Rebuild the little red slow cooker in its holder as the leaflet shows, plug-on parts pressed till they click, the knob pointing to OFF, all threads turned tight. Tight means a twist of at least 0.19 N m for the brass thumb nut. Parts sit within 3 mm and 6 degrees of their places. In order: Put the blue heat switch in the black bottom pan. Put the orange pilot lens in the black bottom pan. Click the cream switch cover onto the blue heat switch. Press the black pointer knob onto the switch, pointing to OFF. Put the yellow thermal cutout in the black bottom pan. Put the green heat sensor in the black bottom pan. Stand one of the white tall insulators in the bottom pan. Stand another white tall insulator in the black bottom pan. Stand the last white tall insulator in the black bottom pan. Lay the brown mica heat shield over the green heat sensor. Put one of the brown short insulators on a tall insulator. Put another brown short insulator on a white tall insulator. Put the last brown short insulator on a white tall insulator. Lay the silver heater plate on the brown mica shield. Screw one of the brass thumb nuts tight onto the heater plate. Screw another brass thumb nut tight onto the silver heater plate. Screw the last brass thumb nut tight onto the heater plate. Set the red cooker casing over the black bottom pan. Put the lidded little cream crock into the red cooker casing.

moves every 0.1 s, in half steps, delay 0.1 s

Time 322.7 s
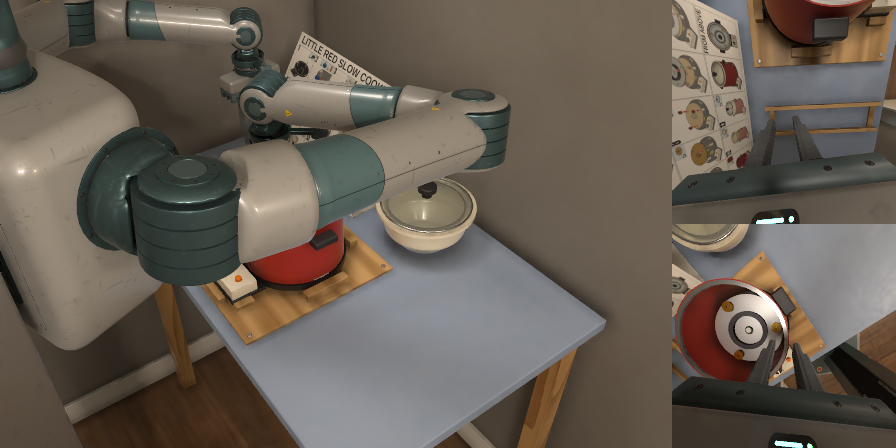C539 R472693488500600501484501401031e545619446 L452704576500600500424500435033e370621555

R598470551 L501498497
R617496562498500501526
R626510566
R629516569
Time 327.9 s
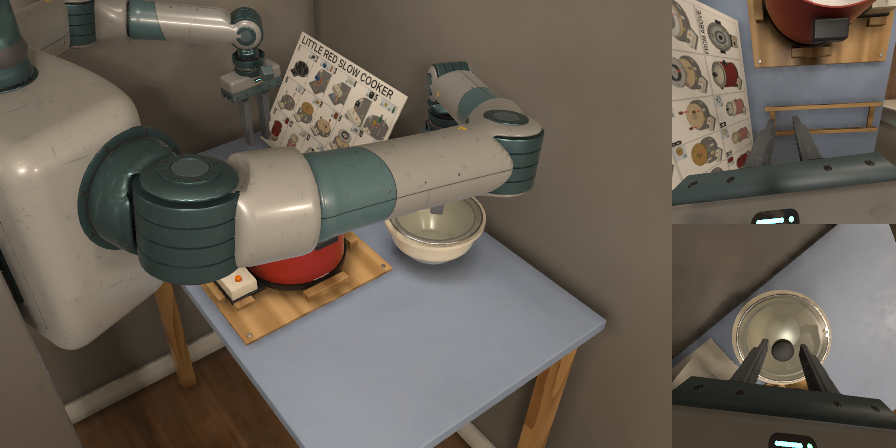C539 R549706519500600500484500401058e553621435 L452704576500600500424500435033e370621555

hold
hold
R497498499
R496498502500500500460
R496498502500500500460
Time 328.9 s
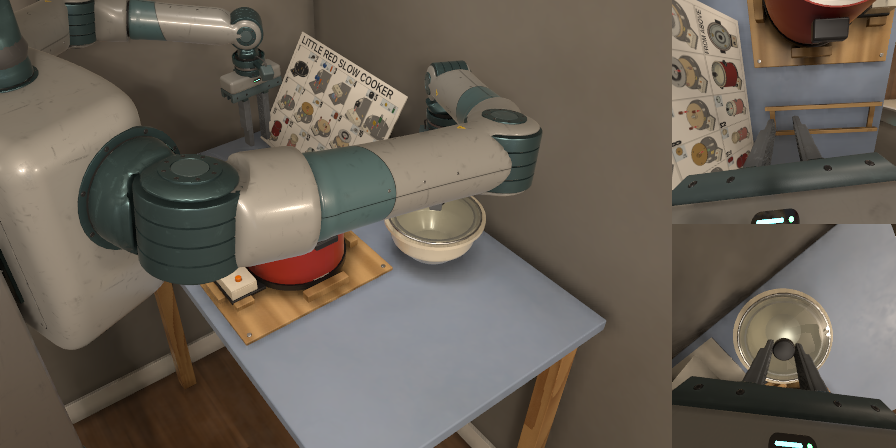C539 R548706519500600500484500401039e552621435 L452704576500600500424500435033e370621555

hold
R498496501
hold
R499498498502500499519
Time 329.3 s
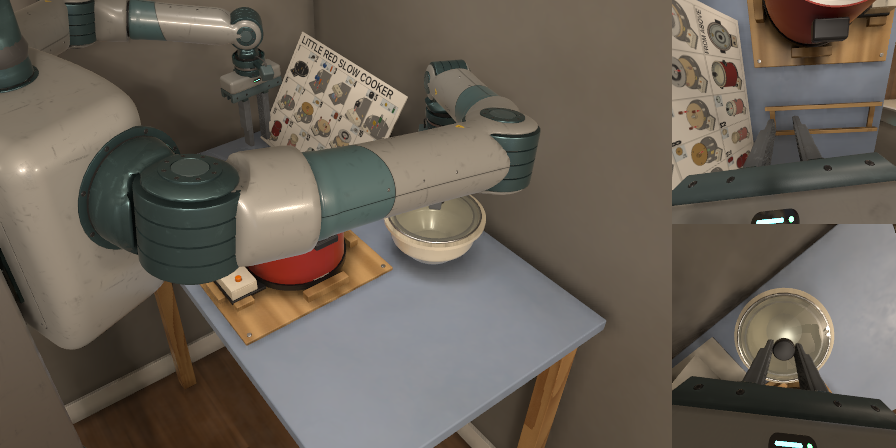C539 R548706520500600500484500401039e552621436 L452704576500600500424500435033e370621555

hold
hold
hold
hold
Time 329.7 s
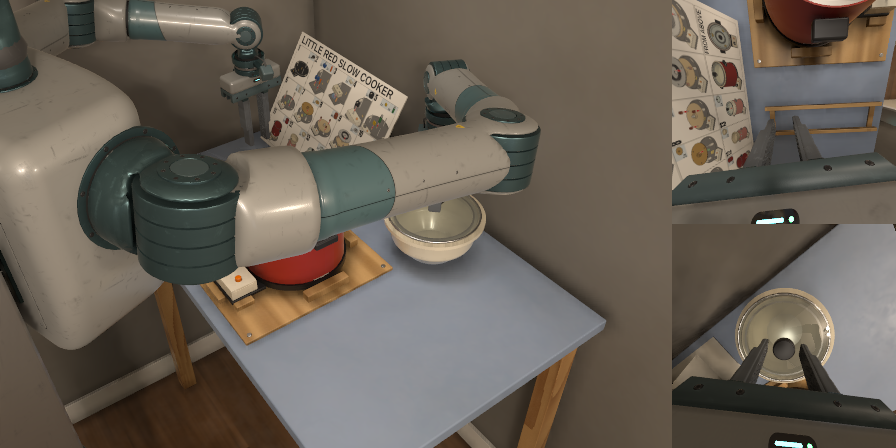C539 R548706520500600500484500401058e552621436 L452704576500600500424500435033e370621555

R498498496
hold
hold
hold
R501472497 L528494484500498500500
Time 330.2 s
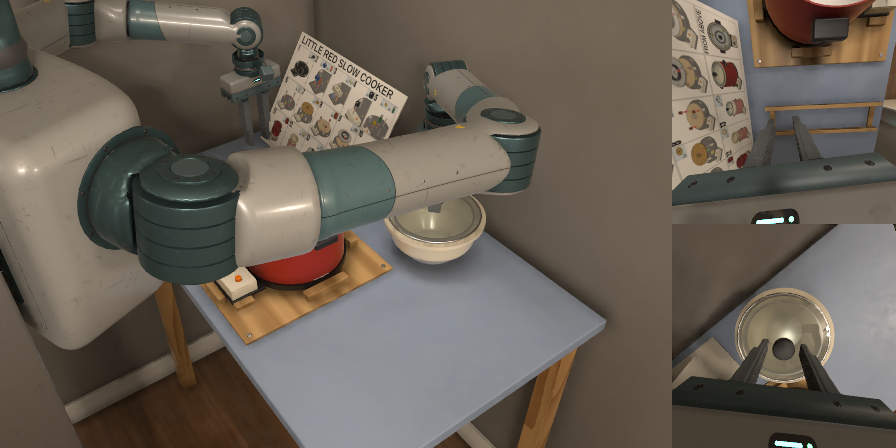C539 R548706520500600500484500401058e552621436 L452704576500600500424500435033e370621555

R503448496500502500500 L557490466499496498500
R514436488500508500500 L593486448499492498500
R527446477499514503500e515468486 L613484435499490498538e605502485
R544472464500524504500 L627482428499488498500e620500479
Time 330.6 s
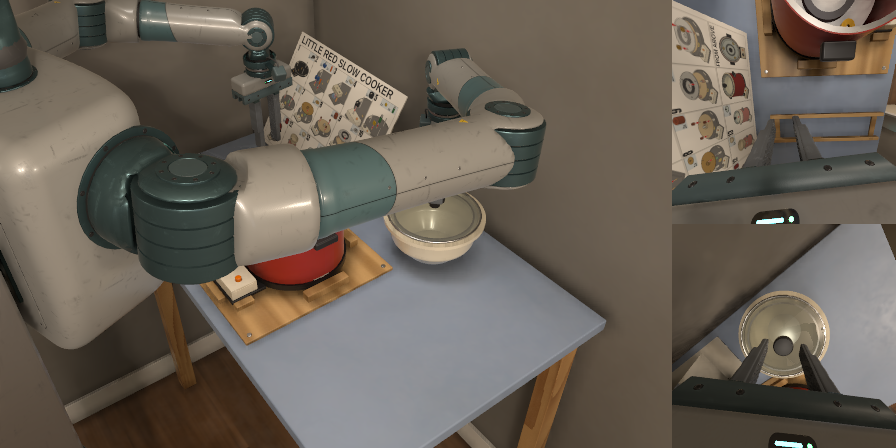C539 R549700519500600500482500402058e553618435 L461703572501600499426500433033e376621554

R561496453500532504512 L633480425498486496500e626502474
R569520447501538506500 L634480425498486496500e627502467
R575534444503540505500 L634482424498486496500e628502459
R575542444503542505500 L633482425498488496500e631500453
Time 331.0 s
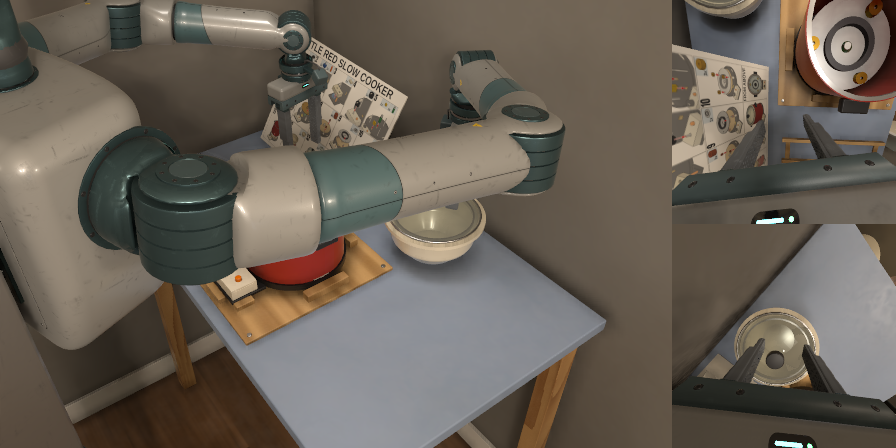C539 R558699513497600501466500406070e557616429 L481701561502600498431500428071e394621551

R573544445502540504500 L633482425498488496500
R563542452502536504500 L632482424498488496500
R550536461501528502500 L632488424498488496500
R532522475503520501500 L627510428498488496500
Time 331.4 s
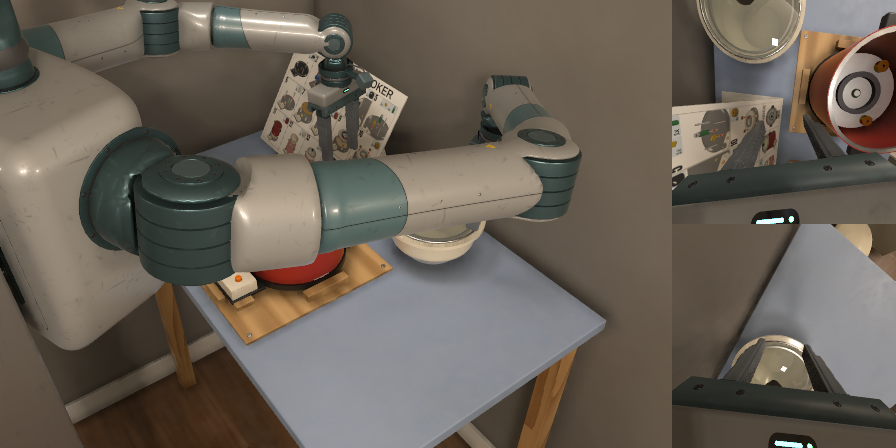C539 R570706505495600503447500415070e560620421 L502698549503600497436500423071e413621544

R515512486 L618534433498488496500
L593554445
L567560459501492497500
L537546476
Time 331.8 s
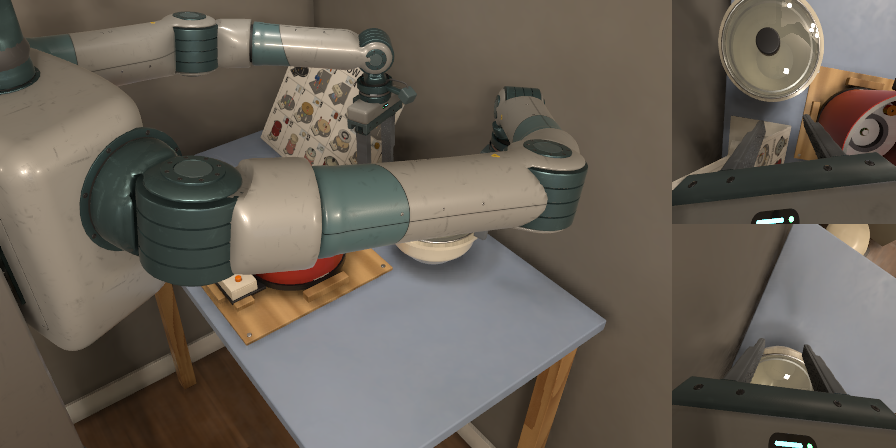C539 R573709502495600504442500419070e561621418 L519702540504600496440499420071e432624531

L517528489
hold
hold
hold
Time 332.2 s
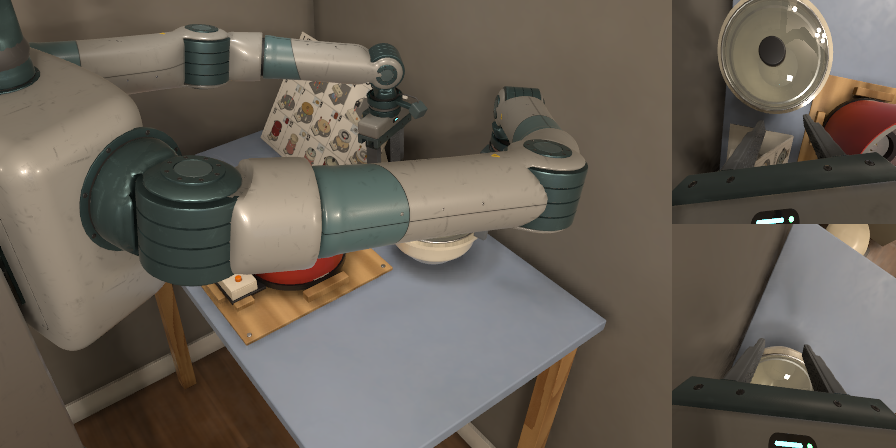C539 R573709502495600504442500419070e561621417 L524709537505600497442500419071e437627525

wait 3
R496496500 L496496500
R494496501
hold
hold
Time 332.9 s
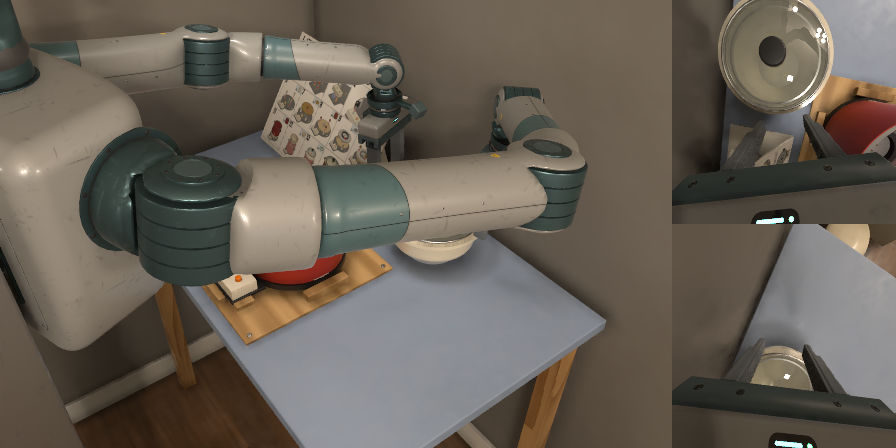C539 R573709502495600504442500419070e561621417 L524709537505600497442500419071e437627525

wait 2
R497508499498500501500 L495510498
R497522499 L495524498e511510486
R496534500497498499500 L495536498
R496540500 L496540497
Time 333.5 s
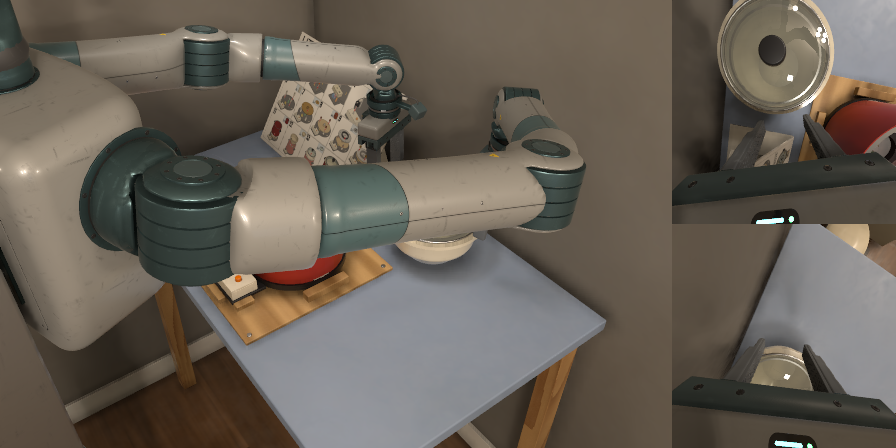C539 R573709503495600504442500419070e561622418 L524709537505600497442500419071e437628524

R494536501 L496536497
R494528501 L498528496499500498500
R488514504 L504514494
R485506506 L506506490
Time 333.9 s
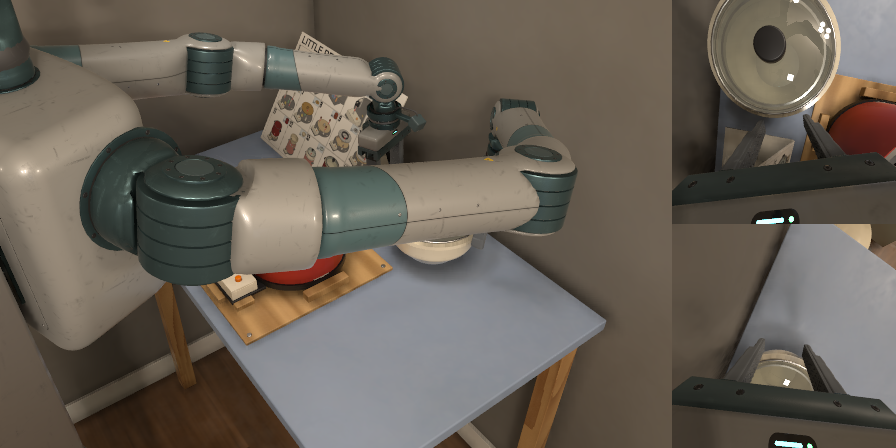C539 R572716503495600503442499418070e559625420 L524716537505600497442500419071e439631522

R482500509 L512500487
R480498510 L513498486
R478498514 L513498486
R474498515 L516498483
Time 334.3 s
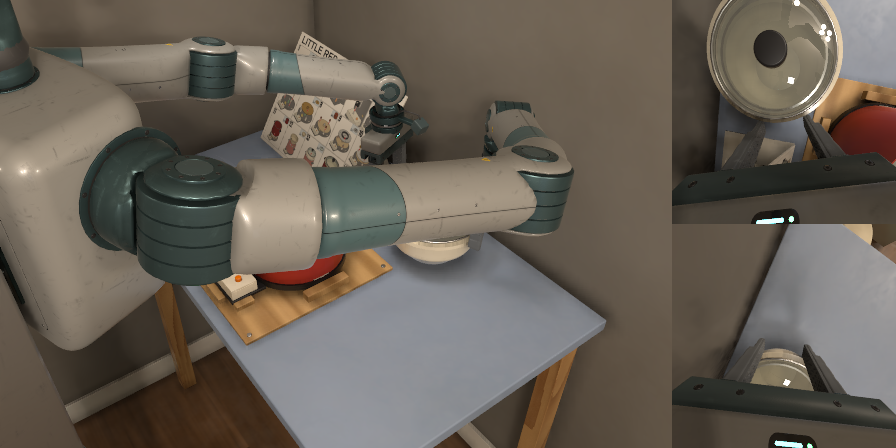C539 R571717504496600502442499418070e559626421 L526717536505600496442500418071e441631520

R472498516 L518498482
L517498480498500496500
hold
hold
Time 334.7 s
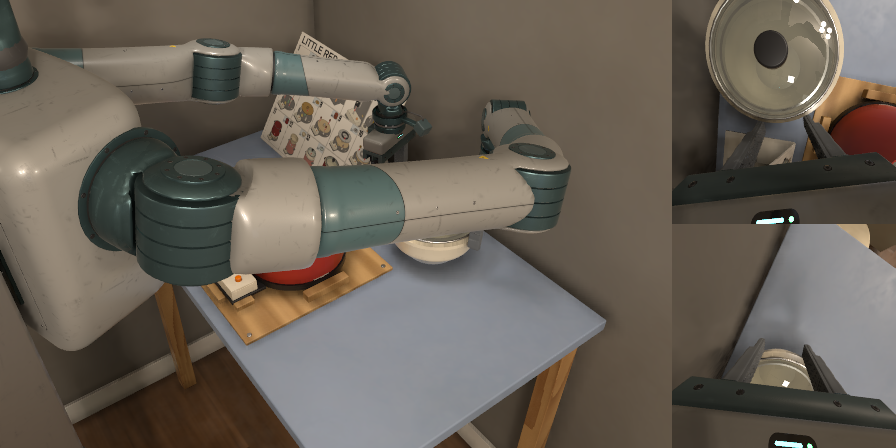C539 R571717503498600501443499418070e558625422 L526717536503600498441500419071e443631517

hold
R472478516 L514476479
R468454516 L510454479
R459420516 L500420478
